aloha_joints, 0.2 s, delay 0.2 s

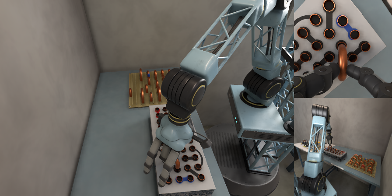R joints -33 21 22 93 -8 63 -3, 496 509 155, 4 6 -100, 52 85 7, 8, tips 0 -17 175, 30 96 176, 0 15 177, -30 96 176. Torso joints 287. Base. Camera 501 828 694, 17 -73 -66, -98 -18 -5
[-0.570, 0.367, 0.377, 1.627, -0.145, 1.107, -0.046, 0.05, 0.000, -0.017, 0.175, 0.030, 0.096, 0.176, 0.000, 0.015, 0.177, -0.030, 0.096, 0.176, 0.287, 0.000, 0.000, 0.000]

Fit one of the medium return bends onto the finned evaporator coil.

[-0.570, 0.373, 0.375, 1.644, -0.148, 1.085, -0.043, 0.00, 0.000, 0.006, 0.164, 0.030, 0.096, 0.176, 0.000, -0.022, 0.156, -0.030, 0.096, 0.176, 0.287, 0.000, 0.000, 0.000]
